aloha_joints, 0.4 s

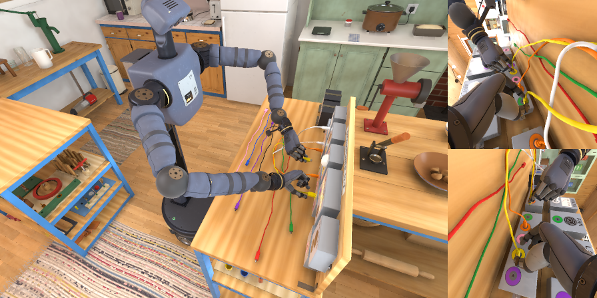R joints 73 45 -101 86 7 -4 11, 682 -166 922, 81 -3 -59, 9 99 8, 16, tips 14 25 125, 16 69 125, 6 43 73, -10 41 63, -22 40 58. L joints 82 27 -114 89 -3 -21 29, 651 13 922, 82 0 -58, 0 100 0, 4, tips 14 -34 124, 15 -61 126, 6 -45 63, -10 -43 56, -22 -41 51. Torso joints 744. Base. Camera 633 -750 1691, -32 64 -70, 92 38 -7
[1.429, 0.471, -1.991, 1.559, -0.054, -0.362, 0.507, 0.04, 0.014, -0.034, 0.124, 0.015, -0.061, 0.126, 0.006, -0.045, 0.063, -0.010, -0.043, 0.056, -0.022, -0.041, 0.051, 1.275, 0.793, -1.761, 1.494, 0.127, -0.073, 0.189, 0.17, 0.014, 0.025, 0.125, 0.016, 0.069, 0.125, 0.006, 0.043, 0.073, -0.010, 0.041, 0.063, -0.022, 0.040, 0.058, 0.744, 0.000, 0.000, 0.000]

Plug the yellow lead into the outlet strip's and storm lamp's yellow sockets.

[1.589, 0.557, -2.051, 1.889, 0.048, -0.555, 0.495, 0.00, 0.016, -0.045, 0.121, 0.017, -0.050, 0.123, 0.006, -0.045, 0.063, -0.010, -0.043, 0.056, -0.021, -0.041, 0.051, 1.405, 0.976, -1.850, 1.746, 0.263, -0.124, 0.075, 0.16, 0.015, 0.024, 0.124, 0.015, 0.069, 0.125, 0.006, 0.044, 0.073, -0.010, 0.041, 0.065, -0.021, 0.040, 0.059, 0.745, 0.000, 0.000, 0.000]
